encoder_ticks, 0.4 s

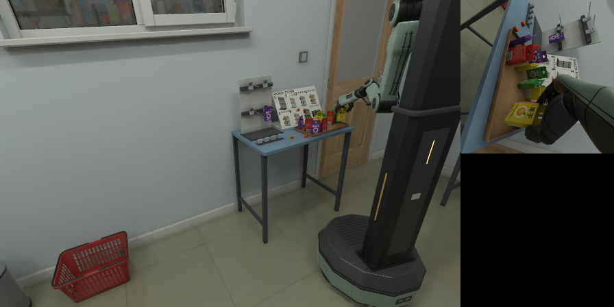R joints 30 1 100 43 -73 -111, 582 -130 128, 56 -25 -79, 41 91 0, 33, tips 20 20 149, 19 91 150, 8 53 81, -13 49 72. Torso joints 783. Base. Camera -875 985 622, 89 -16 -43, -21 -98 -8
2386,2060,3187,2536,1222,782,33,20,20,149,19,91,150,8,53,81,-13,49,72,783,0,0,2048

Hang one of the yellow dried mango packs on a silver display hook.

2272,2041,3333,2495,1145,893,19,20,30,147,21,81,149,8,54,76,-13,50,69,783,0,0,2048
